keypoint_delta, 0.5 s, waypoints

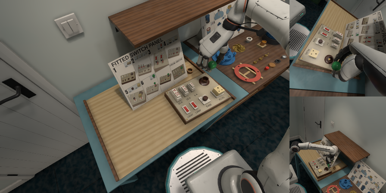R 316 543 510, 30 95 10, -91 31 -26, 36, tips 21 36 177, 34 93 178, 9 94 178, -15 61 79, -31 60 72. Base. Camera 701, -8 85 51, 100 9 0

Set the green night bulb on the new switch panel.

R490507455470506527509496510t502522494i498487496m500491497r500501500l501500500
